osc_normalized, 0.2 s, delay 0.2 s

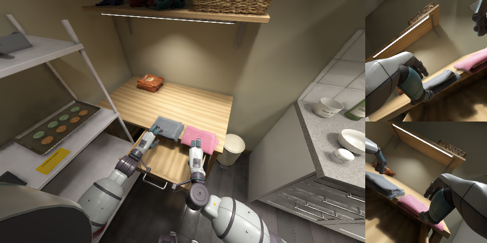R 501 22 887, 74 6 -67, 67 5 74, 50, tips 22 23 153, 30 94 155, 6 94 155. L 562 262 866, 76 -15 -63, -61 13 -78, 52, tips 22 -22 153, 30 -94 155, 6 -94 155. Base. Head 12 48. Camera 151 16 1507, 65 14 -74, 21 -98 0

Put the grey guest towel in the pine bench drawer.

[0.000, 0.000, 0.000, 0.000, 0.000, 0.000, 0.16, 0.000, 0.000, 0.000, 0.000, 0.000, 0.000, 0.000, 0.000, 0.000, 0.000, 0.000, 0.000, 0.000, 0.000, 0.000, 0.13, 0.000, 0.000, 0.000, 0.000, 0.000, 0.000, 0.000, 0.000, 0.000, 0.000, 0.000, 0.000, 0.000, 0.000]
